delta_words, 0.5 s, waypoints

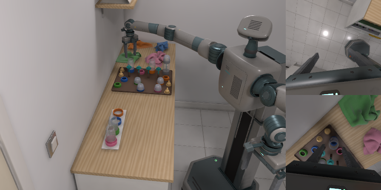R -95 950 1960, 0 100 -1, 80 1 59, 74. L 434 818 626, 0 100 0, -35 0 94, 128. Base. Camera 1111, 0 57 82, 100 -1 0

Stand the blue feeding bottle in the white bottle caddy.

R down 85 away 1 tipaway 1 cw 1 L right 0 B500500500
